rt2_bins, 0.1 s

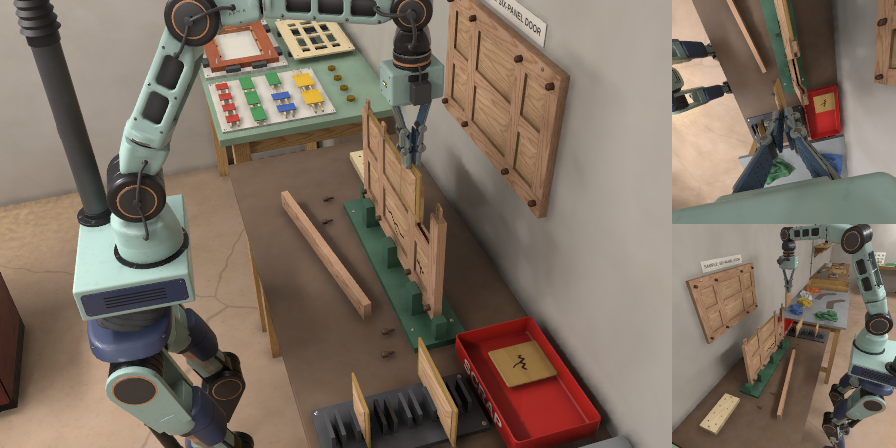R 534 -122 1236, 1 -2 -100, 100 7 0, 4. Base. Camera 199 -1180 1953, 14 77 -62, 98 -21 -5

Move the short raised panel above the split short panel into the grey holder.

0 126 114 116 128 128 128 255 128 128 128
